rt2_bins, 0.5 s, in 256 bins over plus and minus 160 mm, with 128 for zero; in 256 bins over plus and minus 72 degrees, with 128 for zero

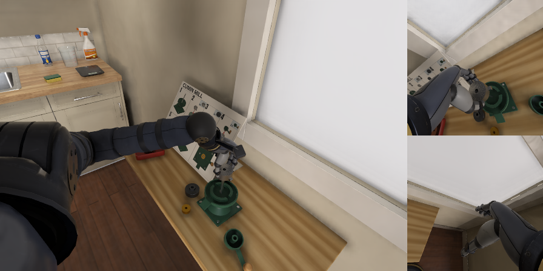R 547 18 549, 0 0 -100, 100 0 0, 96, tips 15 -12 123, 21 106 124, 4 106 125, -13 107 122, -28 104 102. L 441 432 189, -1 -1 -100, -89 -46 1, 49, tips 15 -15 125, 24 -78 126, 7 -79 125, -10 -42 56, -22 -42 51. Camera 195 12 661, 30 75 -59, 94 -34 5

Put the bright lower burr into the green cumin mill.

0 128 128 128 128 128 128 0 128 128 128 128 128 128 128 128 128 128 128 128 128 128 128 127 128 79 128 128 128 164 128 128 128 128 128 128 128 128 128 128 128 128 128 128 128
